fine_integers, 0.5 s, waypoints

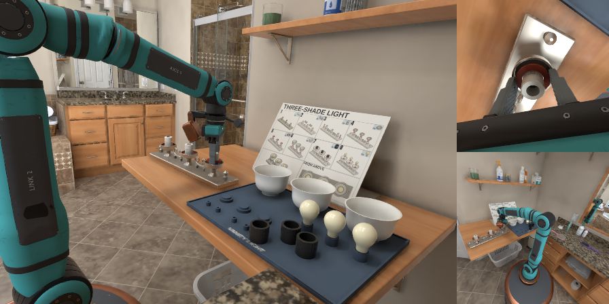R 502 268 882, 0 0 -100, -40 -92 0, 51. Base. Camera 299 -630 1156, 26 93 -26, 96 -26 5
50246,26783,88195,-30718,6422,64,5063,0,0,0

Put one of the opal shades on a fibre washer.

50249,26777,88225,-30717,6423,69,6063,2,-1,0
